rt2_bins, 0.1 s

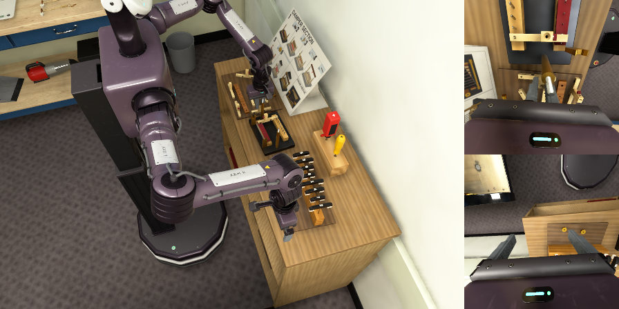R 362 -497 212, 0 0 -100, 0 100 0, 110. L 494 108 61, 0 0 -100, -100 1 0, 13. Base. Camera 149 -869 1229, 11 54 -83, 96 -26 -4

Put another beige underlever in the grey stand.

0 128 128 128 128 128 128 0 128 128 139 128 128 128 254 128 128 128
